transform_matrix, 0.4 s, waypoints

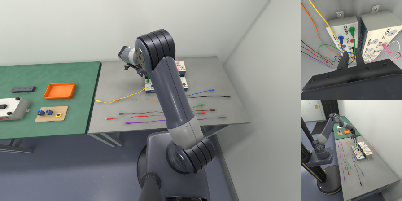R 559 183 139, 15 -54 -83, 96 27 0, 23. Base. Camera 8 157 740, 49 1 -87, 3 -100 0
matrix: -0.218 0.964 0.151 0.559 0.801 0.266 -0.536 0.183 -0.557 0.004 -0.831 0.139; gripper: 0.023
base: 0.000 0.000 0.000

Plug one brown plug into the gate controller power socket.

matrix: -0.577 0.780 0.240 0.532 0.720 0.625 -0.301 0.131 -0.385 -0.001 -0.923 0.157
